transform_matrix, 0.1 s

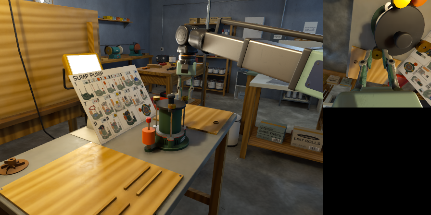R 710 -259 183, 0 0 -100, 92 40 0, 26. Base. Camera 372 487 406, 49 -81 -32, -86 -52 2
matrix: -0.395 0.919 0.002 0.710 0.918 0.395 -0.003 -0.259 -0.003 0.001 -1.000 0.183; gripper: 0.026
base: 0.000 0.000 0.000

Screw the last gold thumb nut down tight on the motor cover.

matrix: 0.169 0.986 0.000 0.710 0.986 -0.169 -0.003 -0.259 -0.003 0.001 -1.000 0.183; gripper: 0.000
